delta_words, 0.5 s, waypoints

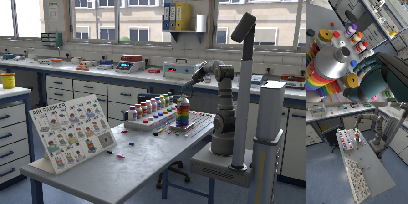R 228 408 1843, 0 100 0, -97 0 23, 39, tips 12 14 104, 17 65 106, 3 65 106. Base. Camera 606, 0 24 97, 100 -1 0

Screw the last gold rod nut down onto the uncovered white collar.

R down 3 ccw 20 close 2t500501500i500498500m500498500 B500500500
